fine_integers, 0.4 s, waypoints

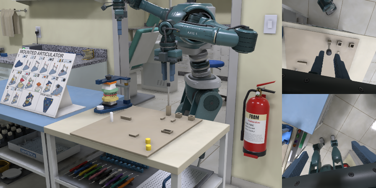R 398 -124 1191, 0 0 -100, 0 -100 0, 110. L 205 388 1035, -2 -3 -100, -73 69 -1, 26. Base. Camera 416 1707 1332, -7 -96 -26, -100 8 -2
39784,-12377,119109,-31410,5,13,11000,20487,38755,103468,12270,-28535,332,2560,0,0,0

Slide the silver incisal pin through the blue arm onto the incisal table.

39773,-12371,119119,-31412,2,8,11000,20492,38748,101135,12374,-28423,184,2560,-6,-2,0
